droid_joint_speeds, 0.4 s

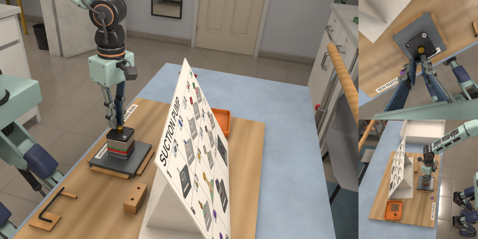R joints 16 16 21 112 -7 53 -154, 456 17 127, 0 1 -100, -30 -95 -1, 14. Torso joints 280. Base. Camera 778 -587 569, -20 82 -54, 96 27 6

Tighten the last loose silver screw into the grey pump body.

[-0.13, -0.02, -0.16, 0.01, 0.06, -0.01, 0.87, 1.00, 0.000, 0.000, 0.000, 0.000]
